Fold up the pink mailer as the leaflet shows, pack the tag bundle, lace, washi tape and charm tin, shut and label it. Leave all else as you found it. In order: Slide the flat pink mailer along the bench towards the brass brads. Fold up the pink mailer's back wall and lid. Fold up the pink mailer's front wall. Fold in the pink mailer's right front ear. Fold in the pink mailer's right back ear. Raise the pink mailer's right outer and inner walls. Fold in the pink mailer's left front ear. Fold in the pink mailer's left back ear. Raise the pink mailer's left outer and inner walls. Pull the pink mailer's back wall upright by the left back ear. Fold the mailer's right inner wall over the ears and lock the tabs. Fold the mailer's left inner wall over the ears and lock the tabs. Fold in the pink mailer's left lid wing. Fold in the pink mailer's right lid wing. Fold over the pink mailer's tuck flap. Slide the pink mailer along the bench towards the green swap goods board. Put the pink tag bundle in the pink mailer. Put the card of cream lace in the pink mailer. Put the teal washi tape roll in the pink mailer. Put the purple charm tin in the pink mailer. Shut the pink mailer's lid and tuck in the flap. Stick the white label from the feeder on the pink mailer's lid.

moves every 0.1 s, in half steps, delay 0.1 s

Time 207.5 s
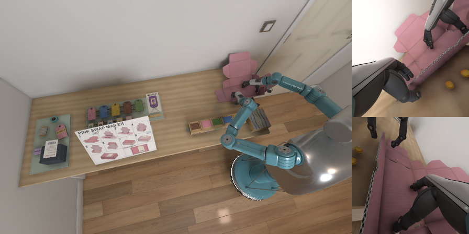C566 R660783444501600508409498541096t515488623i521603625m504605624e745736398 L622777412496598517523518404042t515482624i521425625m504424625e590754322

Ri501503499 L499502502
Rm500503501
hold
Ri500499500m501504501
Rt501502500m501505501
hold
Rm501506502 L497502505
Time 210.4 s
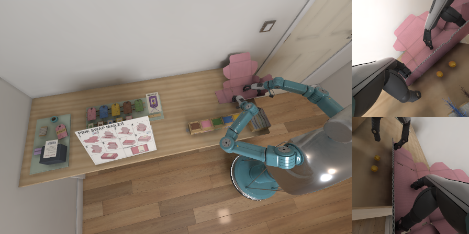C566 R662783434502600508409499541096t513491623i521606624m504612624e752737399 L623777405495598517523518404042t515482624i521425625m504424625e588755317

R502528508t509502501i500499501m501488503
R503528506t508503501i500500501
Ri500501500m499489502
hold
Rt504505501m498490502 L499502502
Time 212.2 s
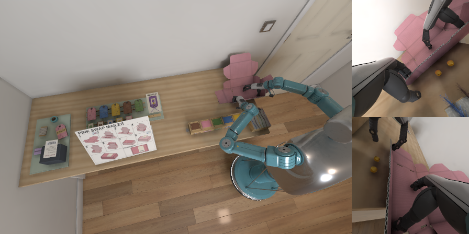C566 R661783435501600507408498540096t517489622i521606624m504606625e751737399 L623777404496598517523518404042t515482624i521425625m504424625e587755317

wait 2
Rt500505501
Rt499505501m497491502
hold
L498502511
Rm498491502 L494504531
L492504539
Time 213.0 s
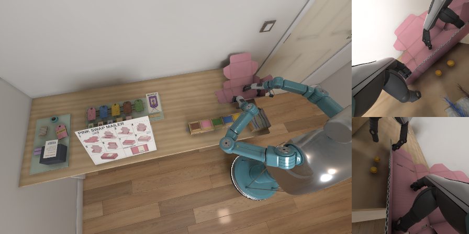C566 R661783435501600507408497540096t516489622i521606624m503606625e751737399 L623777404496598517523518404042t515482624i521425625m504424625e588755317

L494502527498502499500
L492502518i500499500
L482504531
Rt499504501 L477504552
L481504565
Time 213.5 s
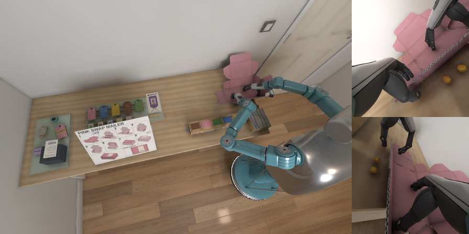C566 R661783435501600507408497540096t516489622i521606624m504606625e751737399 L620778412496599517522517404042t515482624i521425625m504424625e589755321

L495502573
L519500575494500499500
Rm499492502 L539496569488500498500e547476575
L552498550481500496500t501498500
L554504531480500495500t502498500
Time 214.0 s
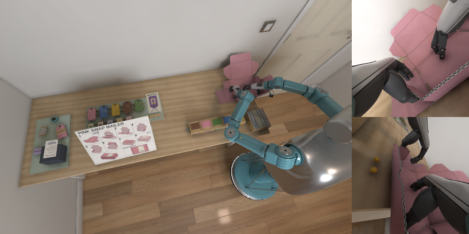C566 R661783435501600507409497540096t516489622i521606624m503606625e751737399 L622777429497599512522512403044t514483624i521424625m504424625e598751336

Rt498505501 L558514512478500494500t502498500
L553520500477498496500t502498500
Rm499492502 L542518492481498496500
L513508494492500498500
L467492506512500502500t502501500
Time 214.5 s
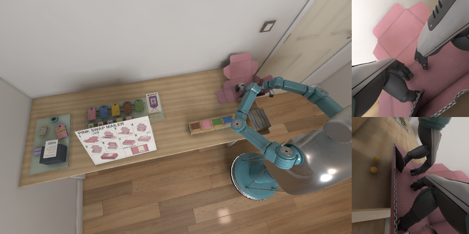C566 R661783435501600507409497541096t516489622i521606624m504606625e751737399 L636780430502600493523493403041t515480624i521424625m504424625e609748347

L434482511527500506500
L430488497528500507500t500502500
L430496490522500506500
L414498497t499501500
Rm499492502 L401500519502504501500
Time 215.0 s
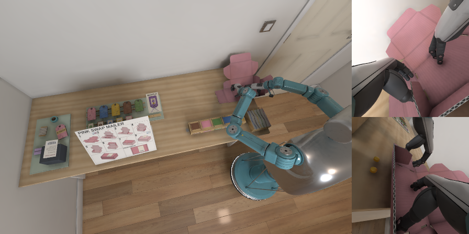C566 R661783435501600507409498541096t516489622i521606624m504606625e751737399 L622777430498599510522511403042t516481624i521424625m504424625e599751337

L408504551496514500500
L431512569492520498500
Rt498504501 L455512566494520499500
L472512558494518499500
Rt497505501 L476512553496516500500
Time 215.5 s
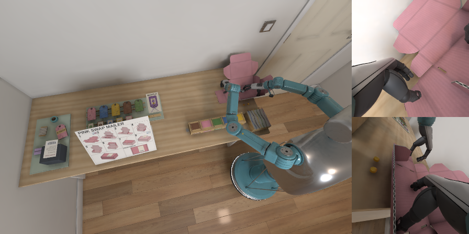C566 R661783435501600507409498541096t516489622i521606624m504606625e751737399 L602778441499600508511508401042t516481624i521424625m504424625e599743342

L489512551496514500500
L528514548496512502500
L560514537497510501500
L546512501497510501500
L514508467499510502500
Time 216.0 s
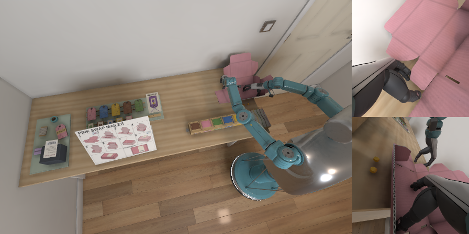C566 R661783435501600507409498541096t516489623i521606624m504606625e751737399 L606780452501600504498504400042t516481624i521424625m504424625e615732356

L499506446500512500500e427548442
Rm499493502 L511498440498520499500e433534443
L525488436498528499500i500502500
L539484453498534499500
L550478478498534499500i500502500
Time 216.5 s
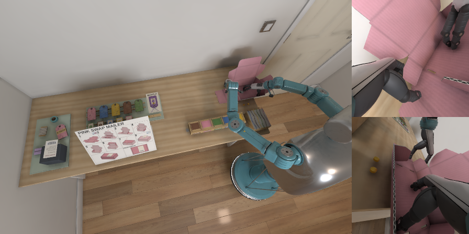C566 R661783435501600507409498541096t515489623i521606624m504606625e751737399 L610779439500600504483504401043t516481624i521423625m504424625e600742344

L551482499501532498500i500502500
L547492511504528498500
L540506518506524497500
L537512524506522497500i501499500
L530516524505518499500i501499501
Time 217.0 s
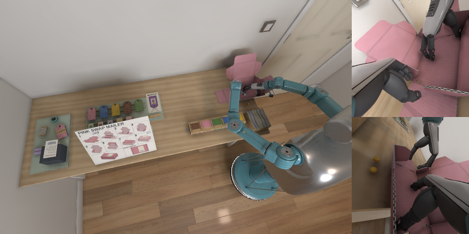C566 R661783435501600507409498541096t515490623i521606624m504606625e751737399 L622776438503600506458507410041t516482624i521427625m504424625e602742345

L517514519504512498500i500499500
L489502498497496501500i500499500m500500501
L464488479494478503500
L451490477491472504500
L455498486492474502500
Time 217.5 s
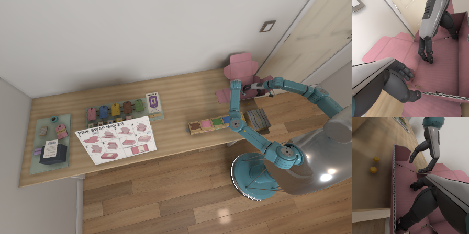C566 R661783435501600507409498541096t515490623i521606624m504606625e751737399 L623776439503600507456508410042t516482624i521425625m504425626e602742345

L472504496495484501500
hold
hold
Rt498504501
hold
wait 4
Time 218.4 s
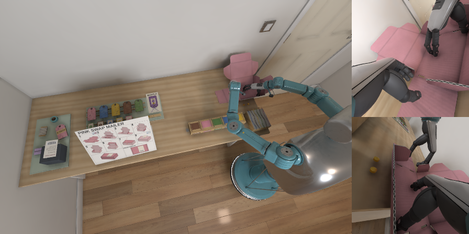C566 R661783435501600507409498541096t515490623i521606624m504606625e751737399 L617776436501600504467504406042t516482624i521425625m504425626e599742343

hold
Rt499504500
hold
Rt499503500m499494502
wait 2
L482492487t499502500i500498500m500498500
Rm499493501 L461482471500498500500t499508500i500492500m500492500
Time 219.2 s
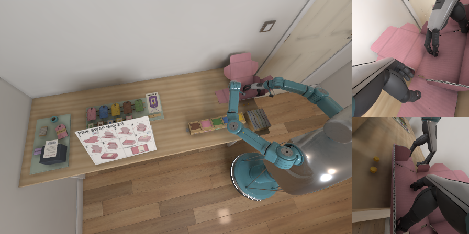C566 R661783435501600507409497541096t516490622i521606624m504607625e751737399 L617775436501600504467504406042t516482624i521425625m504425626e599742343

L449476457504492500500t500513500i500487500m500487500
L452476452512484500500t500517500i500483500m500483499
L468480459517476498500e450512430
Rt498503501 L486490469521472500500
L495494476522472501500m500498500
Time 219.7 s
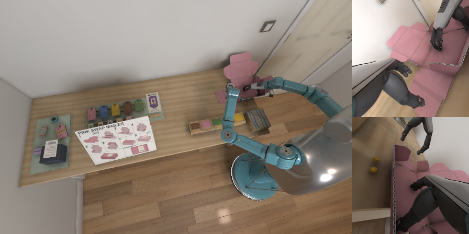C566 R661783435501600507409498541096t516489622i521606624m504607625e751737399 L606769425500599514480514403078t515499624i521407625m504407625e588744329

Rm498493502 L496496479523472500500
L496496479523472500500
L497496477522470499500
R511526504497502498500m499493503 L497496477522470499500
R511524504495502504500 L499496478523470500500
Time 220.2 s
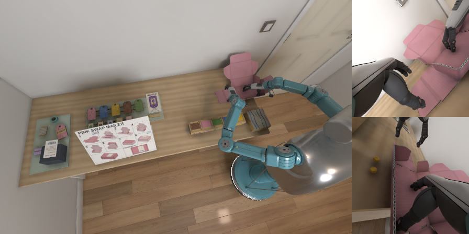C566 R661783435501600507409498541096t515489622i521606624m504606625e751737399 L605767419494594534506534406080t515501624i521406625m504406625e584750316

R513522505494502510500m499494502 L498498480523470500500
R513522505495500513500 L497502482522472501500
R511524504497500514500 L497526489516480500500
R510526503497500514500t498503500 L498548499510488499500
R510528503496502511500 L497556505504494500500
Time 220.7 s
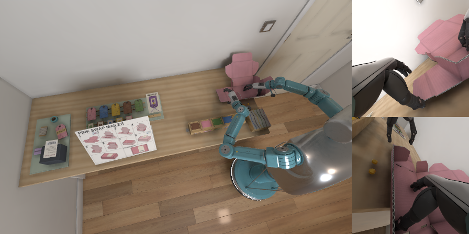C566 R662782435489599504410488541096t516490623i521606624m503604626e756740398 L604769415485586548526551418080t515501624i521406625m504406625e587759308

R508530502m500497501 L497548510
R506530501497500501500 L492530530499496502500
R503530502m500497500 L488512549500492500500
Rm500498500 L487502550500492500500
R504530500499500497500 L490502538
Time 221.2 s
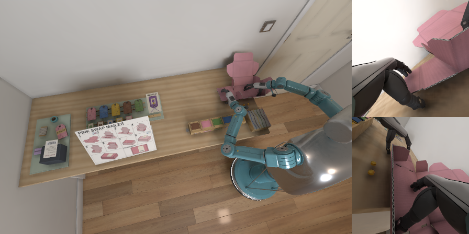C566 R662782435484599502410485542096t516490622i521606624m504604626e758742398 L602776421482585549530552420080t515501624i521406625m504406625e592765310

R503528499502500489500 L494498522500502500500
R500526500503500483500m501499501 L500494512500510500500
R498526499503498479500t496503500 L505482507498516499500e478474501
R500526500503498479500m502499501 L509472508496520500500t501497501
R500528500502498480500m502500501 L516464509494522499500t500496501
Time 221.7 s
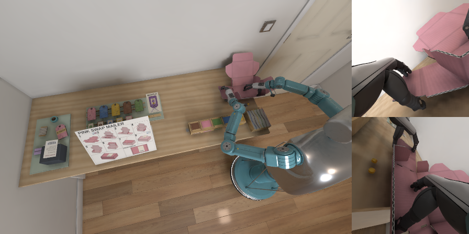C566 R662783435495600505409493542096t517491622i521606624m502605625e755739398 L603774425485586549525551418083t515503624i521406625m504406625e592762314

R503530499502498485500 L520464509494524499500
R503530499500498488500t496502500m503500501 L530460512490528497500t500495501
Rt495502500 L541456517486532497500
L553458521482534499500t500494500
L561464521482534499500
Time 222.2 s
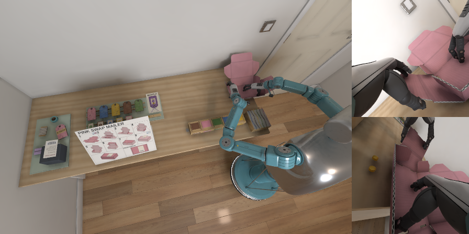C566 R662783435502600508409498542096t516491622i521606624m503605625e751737399 L611764427498590544504544410082t515503624i521406625m504406625e587753319

Rm504500501 L575470522484536500500
Rm504501501 L587480522484538500500
R505528499 L591494522485538503500t500497501
Rt499501500 L585506521485534503500t501498501
L564512516489526503500t502498501
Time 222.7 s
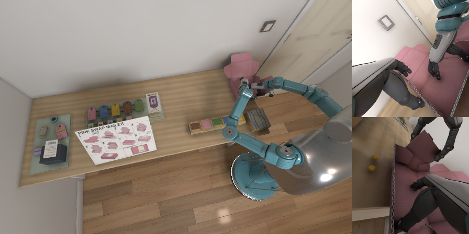C566 R662783436502600508409498542096t514492622i521606624m504605625e751737399 L632759432508595529474530408079t513499624i521406625m504406625e591745333

Rt500501501m503501502 L536510509496516500500
L483500497502496497500t505497501
Rm503502502 L434490490509478496500t506496501
Rt500501500 L421496485512474495500e461506448
Rt501500500m502502500 L430506485512478495500t504499500
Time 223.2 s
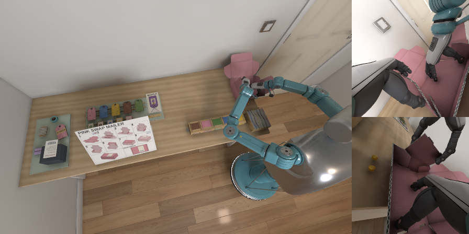C566 R662783436501600508409498542096t514493623i521606624m505605626e751737399 L630758432508595530473531409078t516498625i521406625m504406625e592744335

Rm502503500 L441514487511482497500t502500500
L442518485513482498500t501501500
Rt502500500 L440528472514478499500t500502500
L442536460515474497500t498502499
L464526470510482499500t498502499
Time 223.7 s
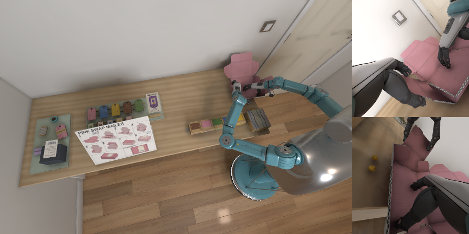C566 R662783436501600508409498541096t514492623i521606624m505607626e751737399 L615763426504591542491542410078t517499625i521406625m504406625e585748321

Rt503500500m501501500 L487512490504494500500
Lt499501500
hold
Rt504500500m500501500
hold
Rm500500501
hold
Rt505500501
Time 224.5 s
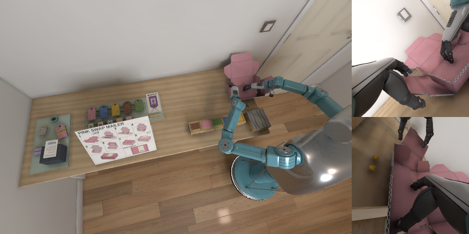C566 R662783436502600508409498541096t514492622i521606624m505607625e751737399 L612765423502589546496546411080t515501624i521406625m504406625e584751314

hold
hold
Rm500500501
Rt506500500
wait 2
Rm500500502
Rt506500500
hold
R505530499496502495500m500499501
hold
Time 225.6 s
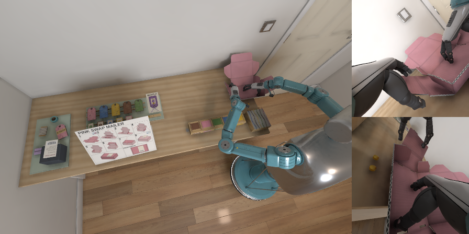C566 R662783436501600508409498541096t517492623i521606624m504607626e751737399 L612764423502589546496546411080t515501624i521406625m504406625e584751314

hold
Rt502501500
Rt501501500m500499501
Rt500501500
hold
Rt499501501m500498501
hold
Rt498501501
Rt498502500
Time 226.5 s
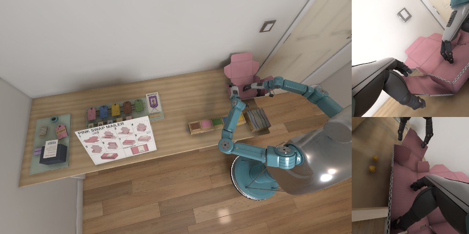C566 R661783435501600508409498541096t518491623i521606624m504606625e751737399 L612765423502589546496546411080t515501624i521406625m504406625e584751314

Rt498502500
Rt498502500
Rt497502500
hold
Rt497502500
Rm501498501
Rt496502500
hold
hold
Rt495502500m502497501
R506528501
hold
Rt495502500
hold
Rt494502500m502497502
hold
hold
Rm502496502
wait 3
Rt498502500 L499484486t500497500i500503500m500503500
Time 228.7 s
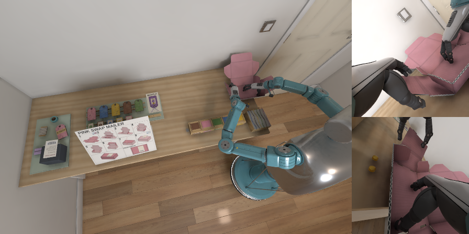C566 R662783435501600508409498542096t514491622i521606624m504607625e751737399 L612765423502589546496546411080t515501624i521406625m504406625e584751314

L500464472t500491500i500508500m500509500
L503458474495510504500t500488500i500512500m500512500
Rt500501500 L508466493491520511500t500488500i500512500m500512500
Rt501501500 L510486519489526515500t500489500i500512500m500512500
L509504540488530516500t499490500i500511500m500511500
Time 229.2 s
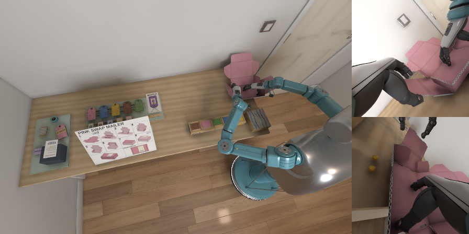C566 R662783435501600508409498542096t513492622i521606624m505607625e751737399 L613757418501590543488543410058t516490624i521417625m504417625e581746313

Rt502501501m501496501 L509512549487530515500t500498500i500502500m500501500
L511512550488530516500t500487498i500509499m500504499
Rt502501501 L511514550488532516500t500499500i500502500m500502500
Rt503501500 L511514550487532518500i500501500m500501500
Rt503501500 L511514550487530518500t501491499i500507499m500504500
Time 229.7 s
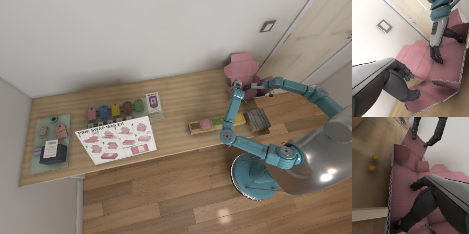C566 R661783436501600508409498541096t513491622i521606624m505606625e751737399 L615759429498594533459530414034t515477624i521429625m504427625e585740327

Rt504501500 L512514548488530516500t500499500i500499500m500501500
Rm500496502 L512514548488532516500t500493499i500504499m500503500
L511514550490532517500t499505501i500496501m500499501
Rt504501501 L511514550489530519500m500499500
Rt505500501 L510518547488528516500
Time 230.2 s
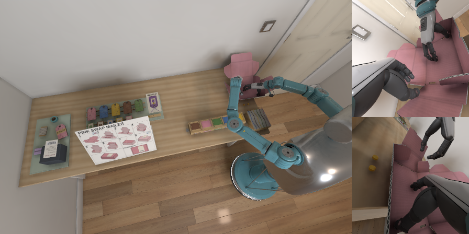C566 R662783436501600508409498541096t514492622i521606624m505607625e751737399 L618762441492597524432513427030t515474624i521431625m504429625e598733345

L507532536490524513500t500502500i500499500
L504548525494516510500
Rt505500500 L499550513
Rt506500500m500497501 L497540505
L496526502
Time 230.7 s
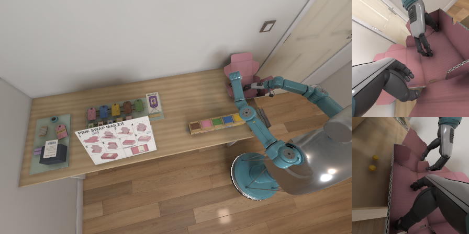C566 R662783436501600508409498541096t514492623i521606624m505606625e751737399 L620770449486597520420500440036t515479624i521428626m504428625e615725358

L496512502500500500500
Rm500497501
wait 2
Rt501501500m500496502
L501502503t500496500i500504500m500503500
Rt500501500 L505502503t500495500i500505500m500504500
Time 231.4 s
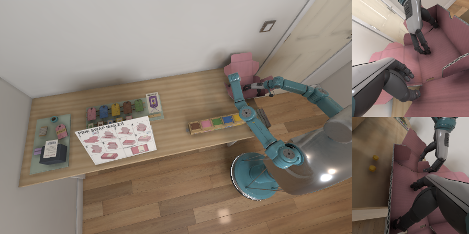C566 R662783435502600508409498541096t518491622i521606624m504607625e751737399 L620773449486597520420500440036t515479624i521428626m504428625e615727358

L510500503t500495500i500505500m500504500
Rt500502500 L511502504t500495500i500506500m500504500
Rt499502500 L511502504t500496500i500506500m500504500
L513502505t500496500i500506500m500504500
L513502505t500496500i500506500m500504500
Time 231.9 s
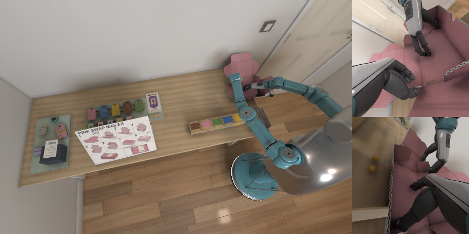C566 R662783435501600508409498541096t518491622i521606624m504607625e751737399 L622772449486597520420500440023t515472624i521436626m504433625e615727358

L513504505t500496500i500506500m500504500
Rt499502501 L512506507t500495500i500506500m500504500
Rm501495502 L511506509t500495500i500506500m500504500
Rt498502500 L509504508t500500499i500506500m500504501
L506504506t500502499i500505499m500504500
